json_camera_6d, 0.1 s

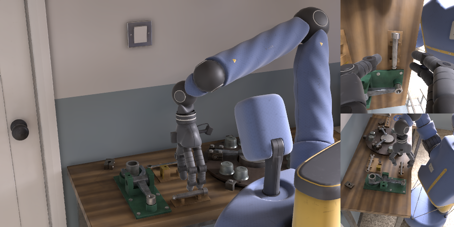R 58 198 1617, 6 97 24, 34 21 -92, 68, tips 0 -49 177, 15 42 178, -15 42 178. Camera 877, -1 -92 -38
{"arm": {"position": [0.058, 0.198, 1.617], "rotation": [0.938, -0.136, 0.320, 0.343, 0.208, -0.916], "gripper": 0.068, "thumb": [0.000, -0.049, 0.177], "index": [0.015, 0.042, 0.178], "middle": [-0.015, 0.042, 0.178]}}

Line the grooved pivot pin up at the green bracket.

{"arm": {"position": [0.058, 0.198, 1.617], "rotation": [0.938, -0.138, 0.319, 0.343, 0.207, -0.916], "gripper": 0.067, "thumb": [0.000, -0.045, 0.176], "index": [0.015, 0.040, 0.178], "middle": [-0.015, 0.040, 0.177]}}
